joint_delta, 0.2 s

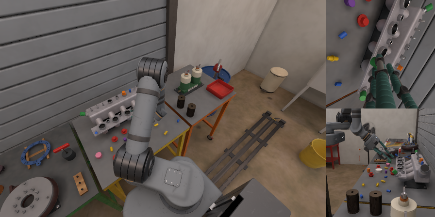R joints -34 86 47 134 -46 -55 -136, 568 -81 1001, 72 12 -68, 20 91 36, 29. Torso joints 886. Base. Camera 0 124 1716, 52 -40 -76, -61 -79 0

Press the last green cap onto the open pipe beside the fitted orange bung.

R547387448452427554608472 B500500500
